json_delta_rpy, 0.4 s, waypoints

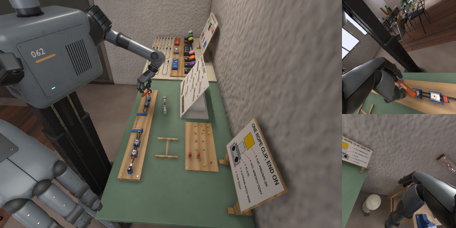R 477 -282 532, 0 0 -100, 100 0 0, 96, tips 17 -13 122, 29 106 123, 6 107 125, -18 107 121. L 99 433 161, 1 0 -100, 45 89 1, 29, tips 17 -24 124, 26 -69 125, 6 -70 125, -13 -40 66. Base. Camera 671 -299 794, -34 65 -68, 88 47 2

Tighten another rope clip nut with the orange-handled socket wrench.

{"right": {"position": {"x": 0.2, "y": -0.9, "z": -0.5}}, "left": {"rotation": {"roll": -0.3, "pitch": 0.3, "yaw": 47.1}, "thumb": {"thumb_x": -0.3, "thumb_y": -0.2, "thumb_z": 0.0}, "index": {"index_x": 0.3, "index_y": 0.0, "index_z": 0.0}, "middle": {"middle_x": 0.0, "middle_y": 0.2, "middle_z": 0.0}, "ring": {"ring_x": -0.2, "ring_y": 0.6, "ring_z": -0.9}}, "base": {"forward": 0.0, "left": 0.1, "turn_left": 0.0}}
